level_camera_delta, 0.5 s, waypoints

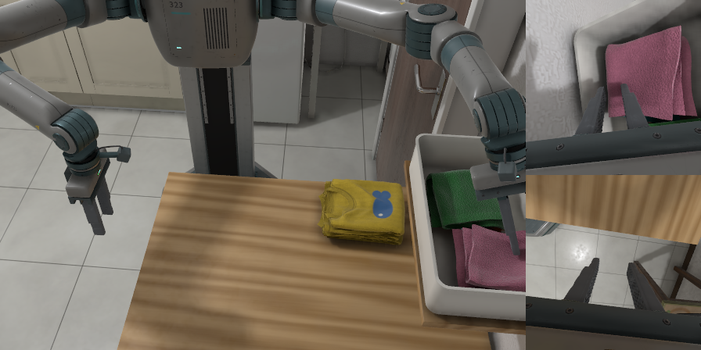R -373 967 754, 0 100 -7, -9 -7 -99, 51. L 468 803 563, 33 85 -41, -91 40 9, 28. Base. Camera 1184, -1 74 68, 100 1 0

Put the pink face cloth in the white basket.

R500500500 L504466504498501497500 B500500500
